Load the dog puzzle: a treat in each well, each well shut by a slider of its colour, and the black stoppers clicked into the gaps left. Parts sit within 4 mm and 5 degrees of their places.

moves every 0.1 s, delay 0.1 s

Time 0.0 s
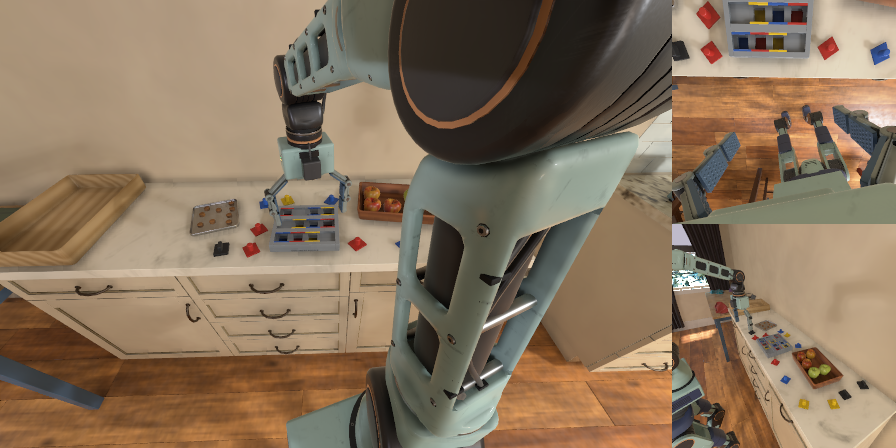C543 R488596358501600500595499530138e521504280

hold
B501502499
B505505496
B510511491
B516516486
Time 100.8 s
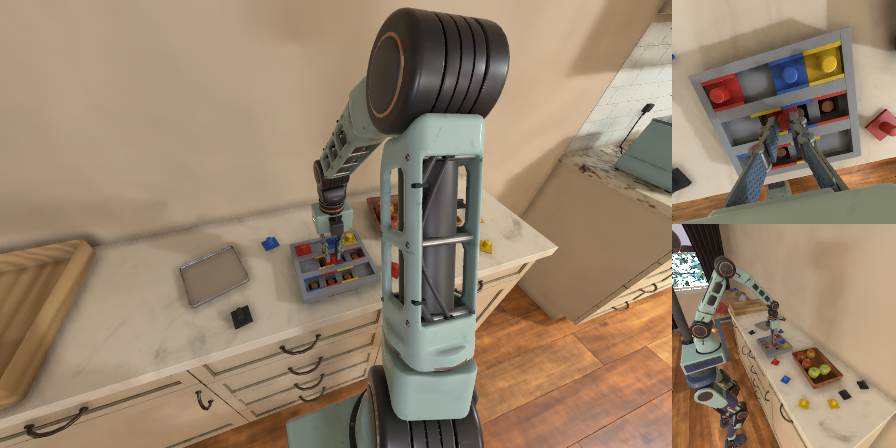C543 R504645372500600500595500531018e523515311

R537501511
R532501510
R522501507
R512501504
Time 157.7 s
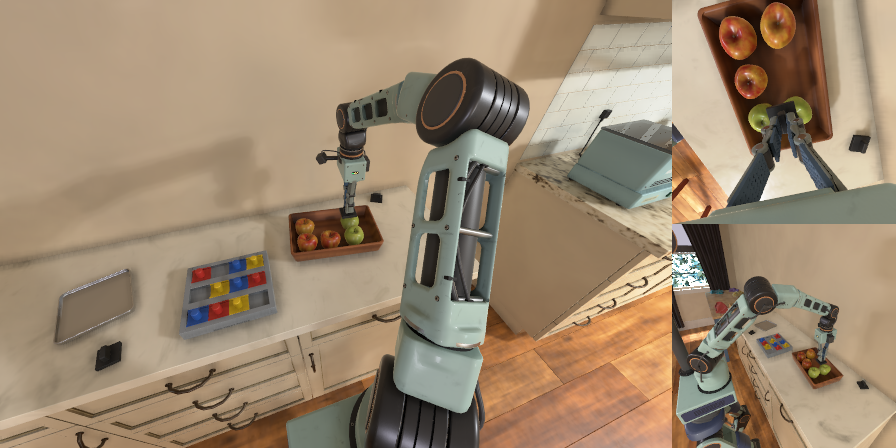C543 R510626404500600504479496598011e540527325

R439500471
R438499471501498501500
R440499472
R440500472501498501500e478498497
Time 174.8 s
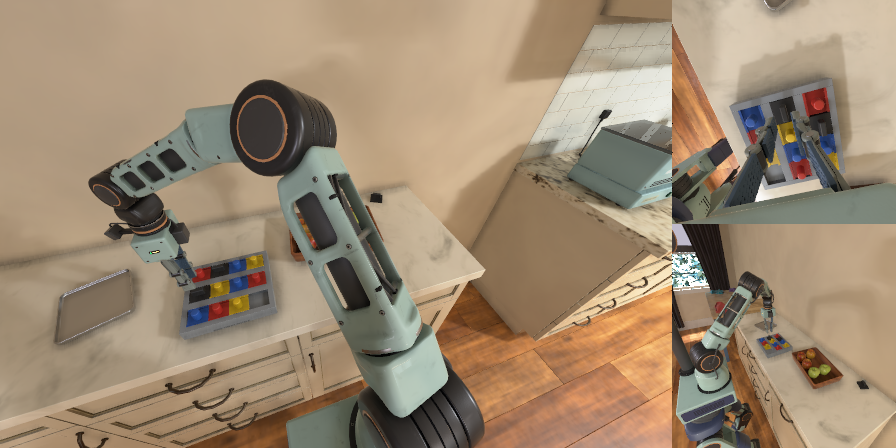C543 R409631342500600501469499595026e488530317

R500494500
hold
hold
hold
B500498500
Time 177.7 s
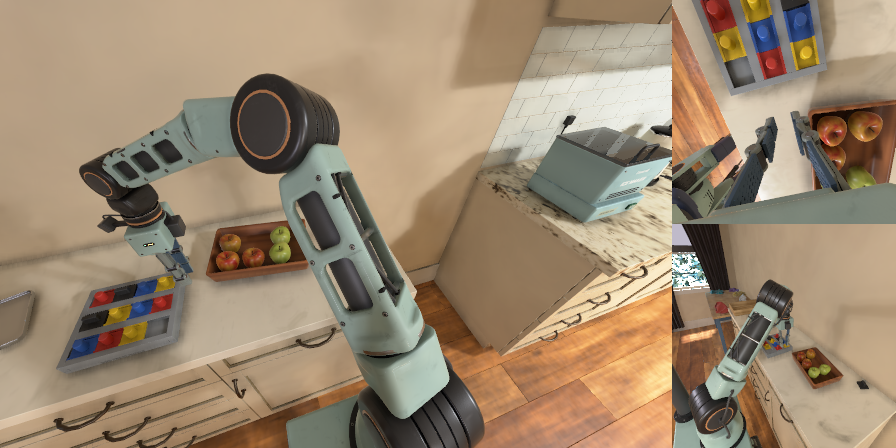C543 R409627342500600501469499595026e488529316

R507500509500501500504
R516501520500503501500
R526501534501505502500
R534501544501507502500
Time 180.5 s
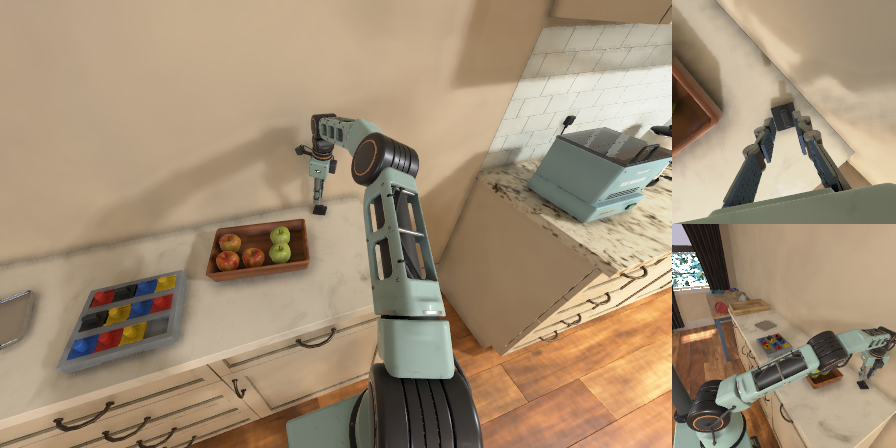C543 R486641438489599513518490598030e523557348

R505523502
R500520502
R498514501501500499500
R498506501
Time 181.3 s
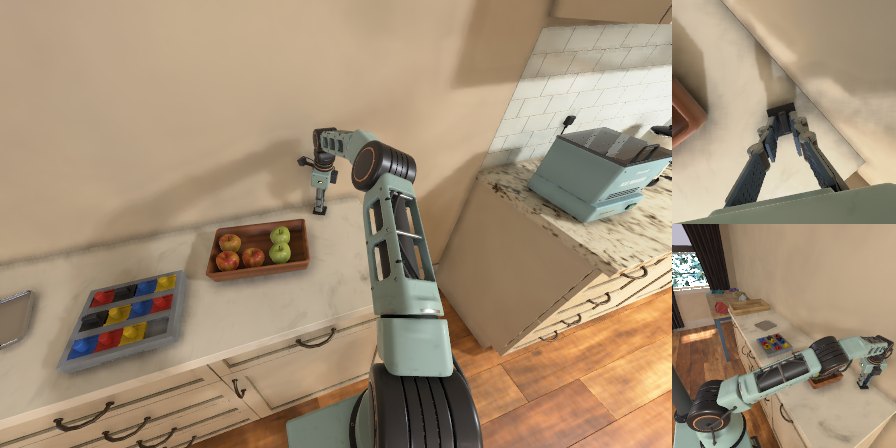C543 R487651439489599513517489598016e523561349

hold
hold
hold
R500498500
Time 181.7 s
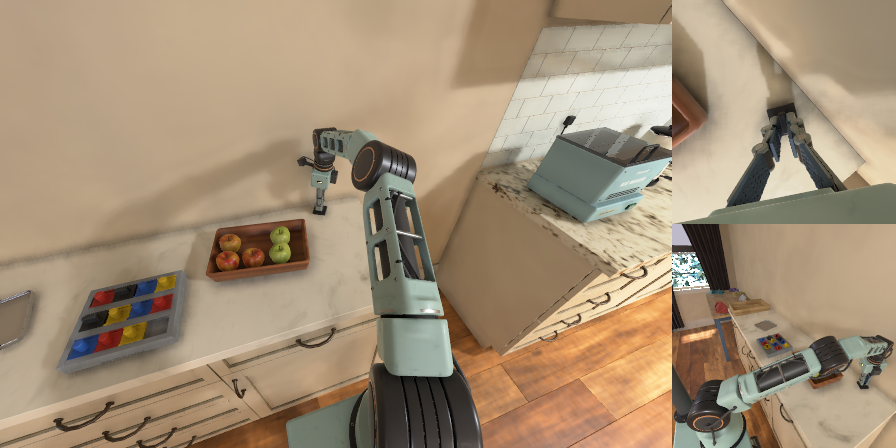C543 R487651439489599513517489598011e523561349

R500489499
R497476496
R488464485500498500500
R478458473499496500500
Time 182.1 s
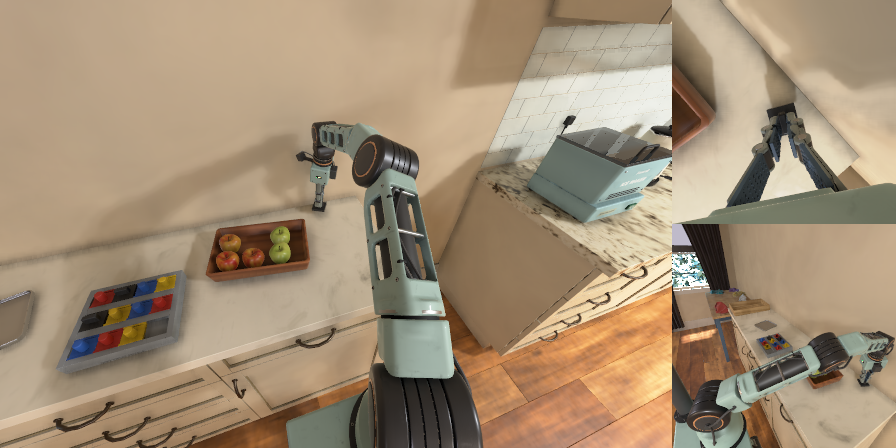C543 R485642436489599513516489598011e523555346

R471457463499496500500
R467463457499495500500
R463477453499494500500e497467476
R459490449499494500500e495473478
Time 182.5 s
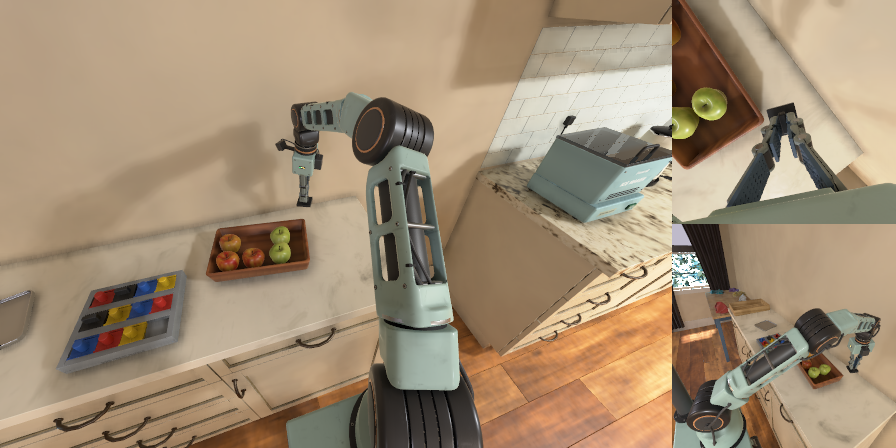C543 R473627421488599513510488599011e522541338

R459498448499494500500
R458500446499493500500
R459500447499494500500
R459500448499494500500
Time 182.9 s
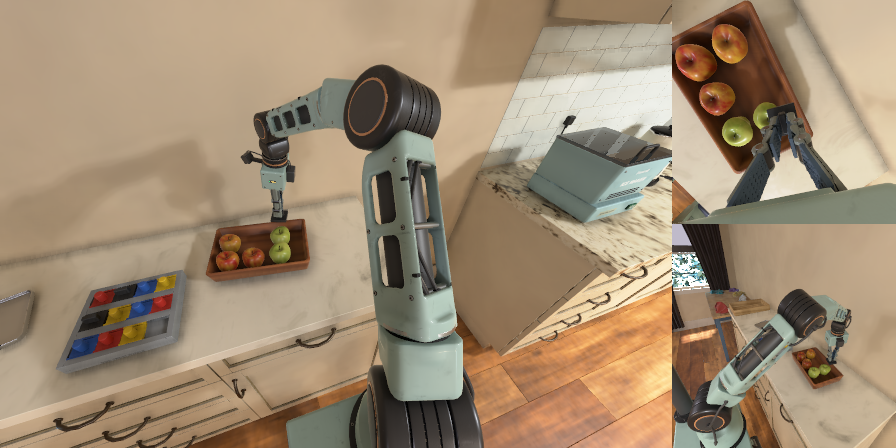C543 R455626398488599511501489599011e518529329

R459500448499494500500
R459500447500494500500
R459500447500493500500
R459499447499493500500
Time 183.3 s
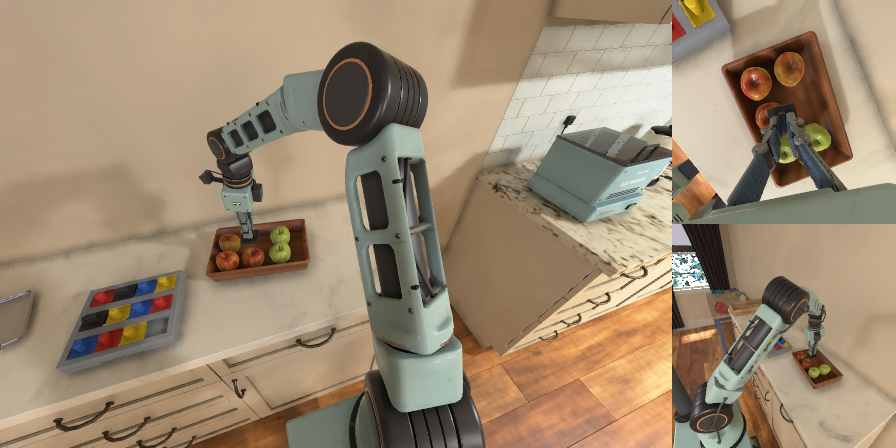C543 R435626373487599510490488599011e509522318

R459499447499494501500
R459500448499494501500
R459500447500494500500
R459501447500494500500e477502491
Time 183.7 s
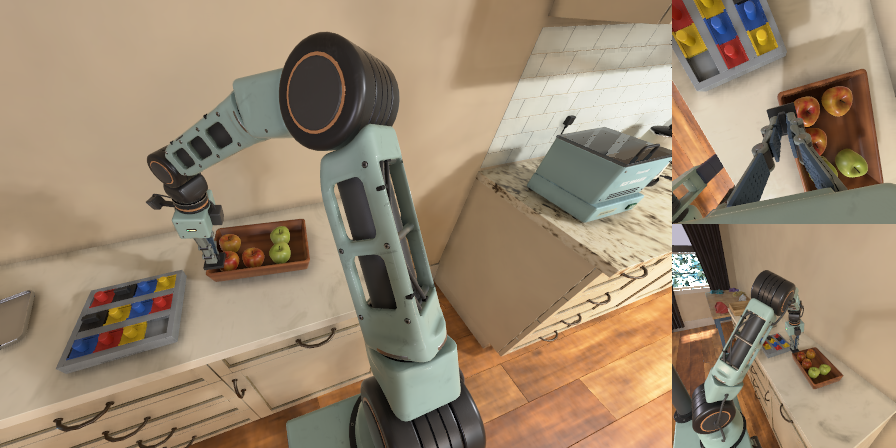C543 R419626353486599509483489598011e503520314

R459504447499494500500
R460508449499494501500
R462511452500494501500
R468512458500495501500
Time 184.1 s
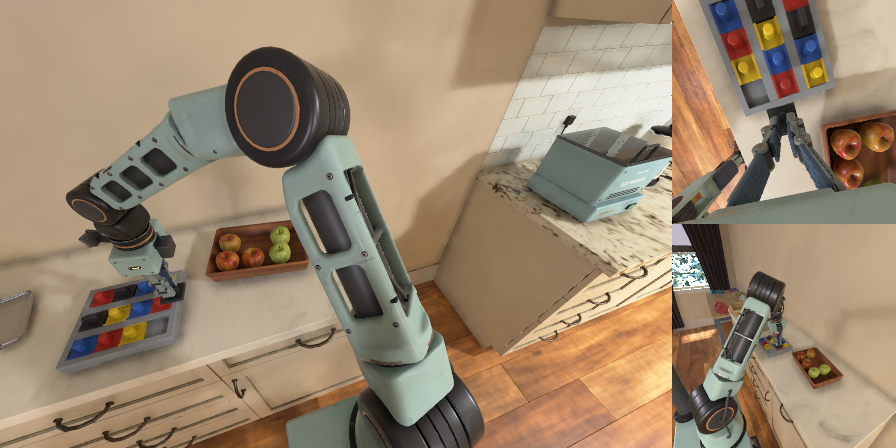C543 R399629328485599507473489596011e488523309

R478515470500496500500
R487516483
R494512493499499501500
R499507499
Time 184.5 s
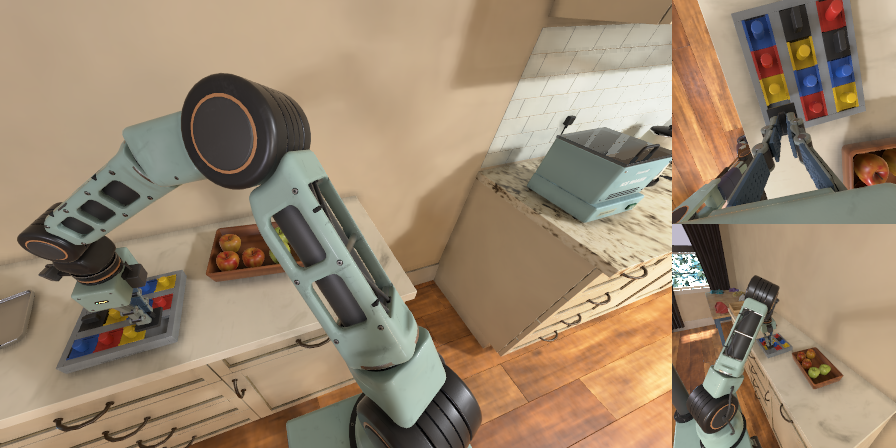C543 R392635319485599507469489594011e481527308

hold
R500501500
hold
hold
R500506500
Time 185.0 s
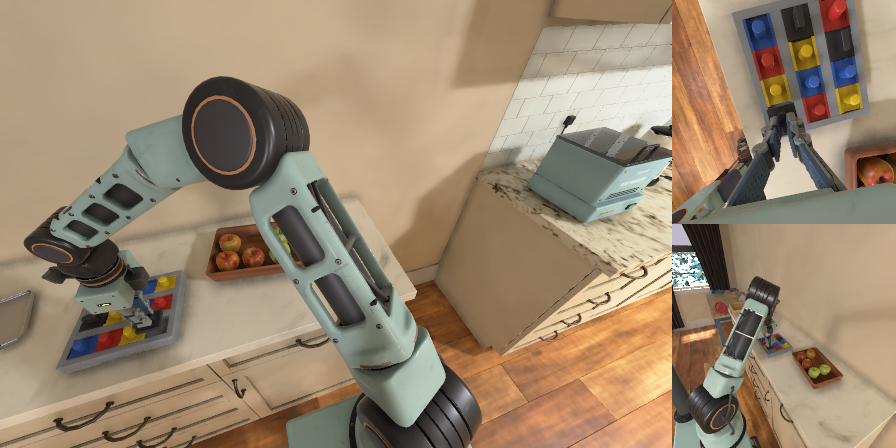C543 R392636319484599506469489595011e481527308

R501512500501501500500
R501514500
R500511500
R501507500
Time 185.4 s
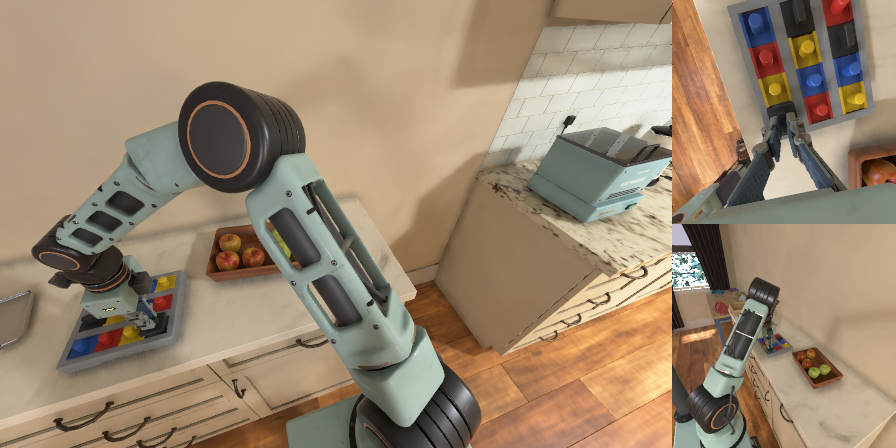C543 R393641319484599507470489595011e479529308

R501505499
R500504499497500499500
R499505500494500498500
R499506501493500498500
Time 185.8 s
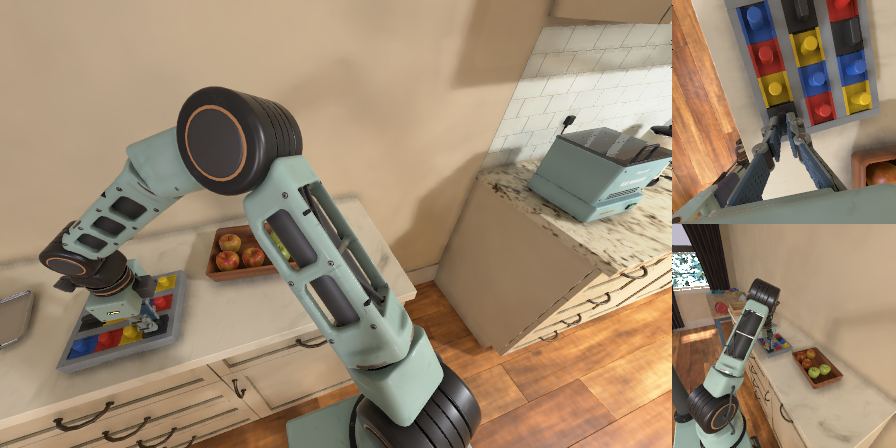C543 R393643319485599506470490595011e479530309

R500505501493500499500
R500503501
hold
hold
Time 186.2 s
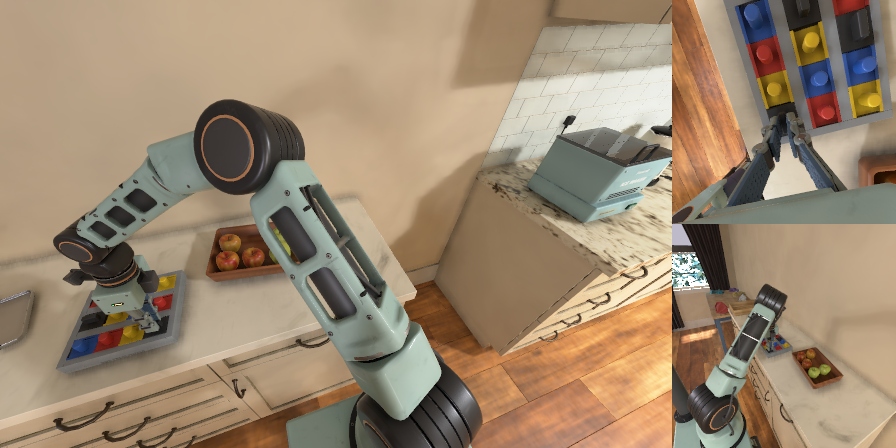C543 R392644319487599497470499595011e478534314

R500505499500500499500
R500509500
R500512500
R500514500
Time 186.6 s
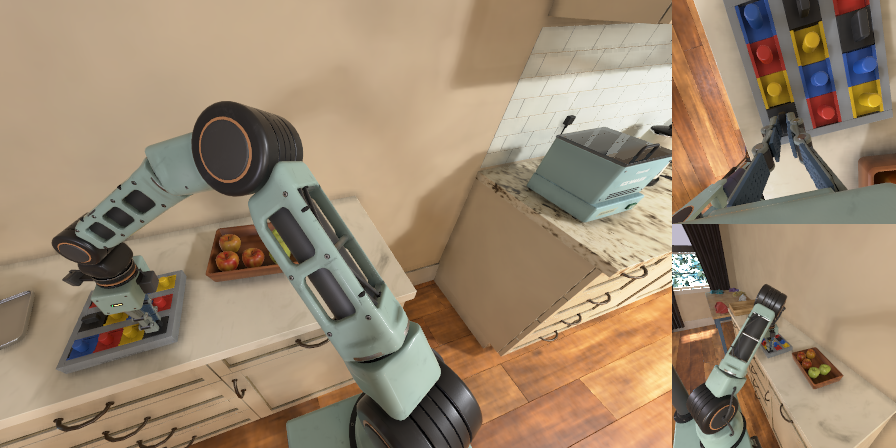C543 R392645319487599498470498595011e477534314

R500514500
R501513500
R501509500
R501504500
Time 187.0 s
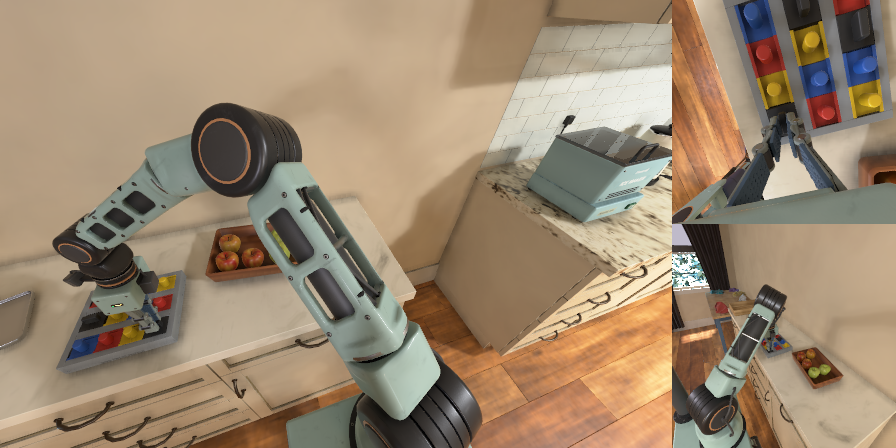C543 R391645320487599498470498595011e477534315

R501500500
R500498500
hold
R500497500
hold
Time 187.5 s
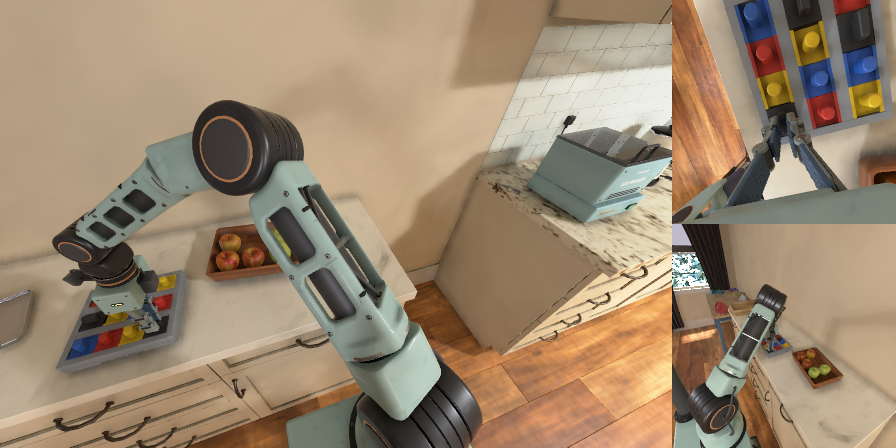C543 R392645319487599497470499595011e478534314

hold
R501497500500500500515
hold
hold
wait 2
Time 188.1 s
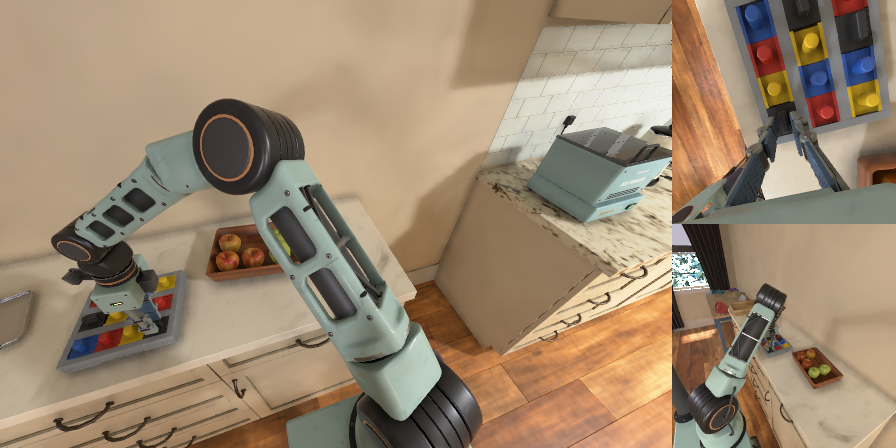C543 R392644319487599497470498595026e478533314

R500501499
R500495499
R500484500
R495470501500500499540
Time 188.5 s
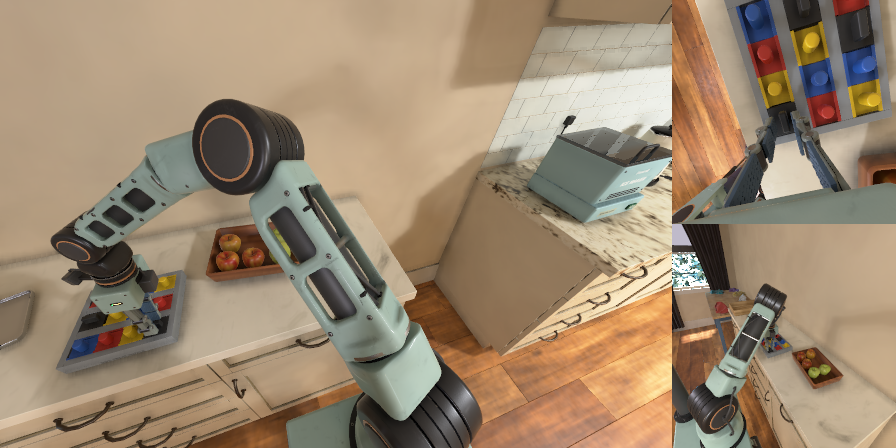C543 R392643319487599497470499595026e479533314

R485458502500500498540
R473458504501500496540
R463467506501500494540
R459478507501500493540
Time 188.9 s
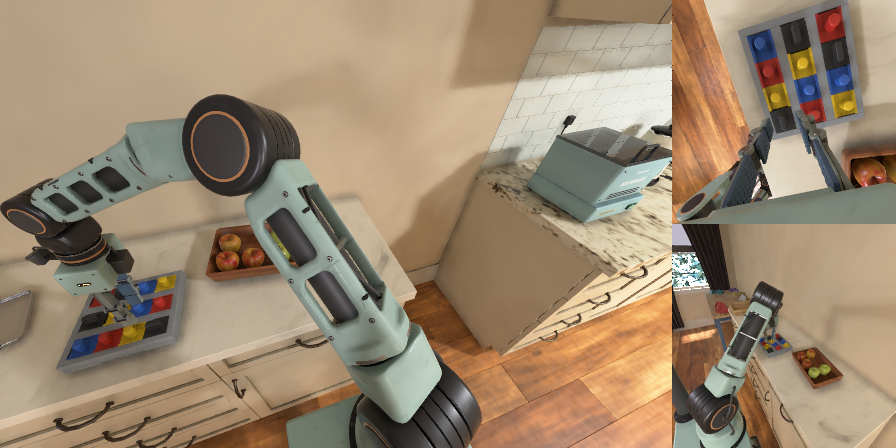C543 R386627320490599498470499595046e476533311

R464484506502500494530
R473488504502500496500
R482492503501500498500
R490498502501500499500
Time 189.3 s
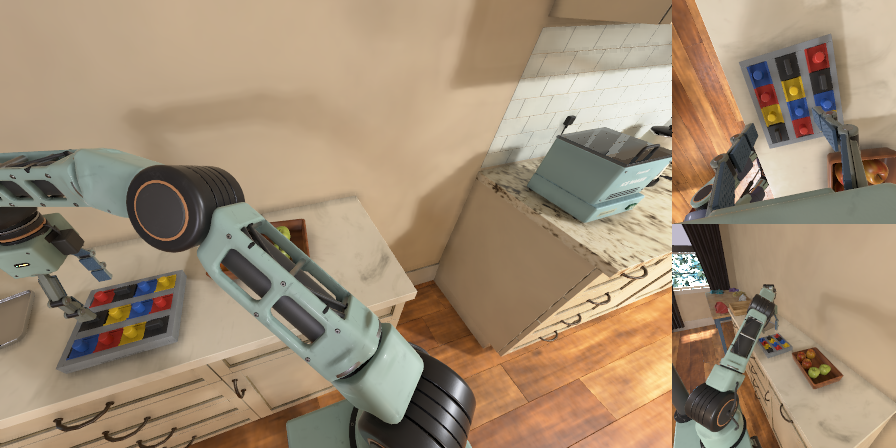C543 R371618323499600499470501595090e458548305

hold
R499500500
hold
hold
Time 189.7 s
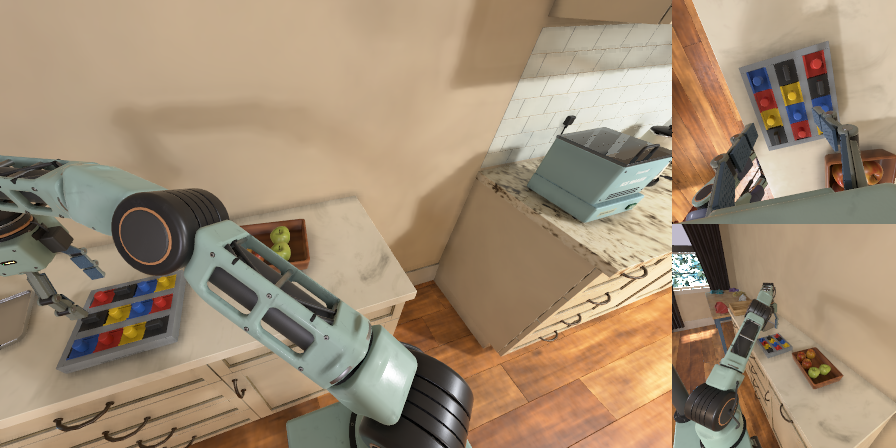C543 R369618323500600500470500595090e454553303

hold
hold
hold
hold
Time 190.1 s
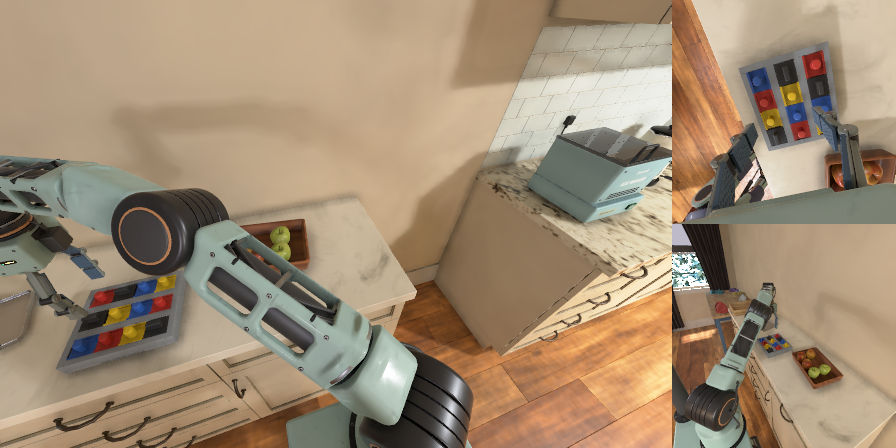C543 R369618323500600500470500595090e454553303

hold
hold
hold
hold
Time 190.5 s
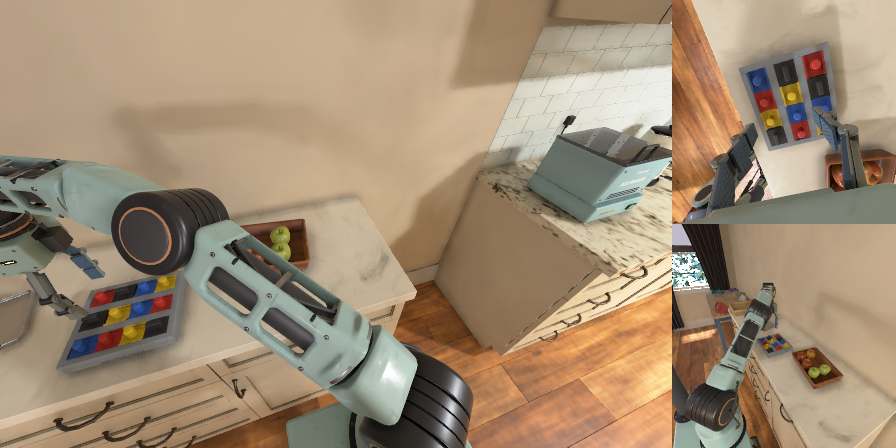C543 R369618323500600500470500595090e454553303

done
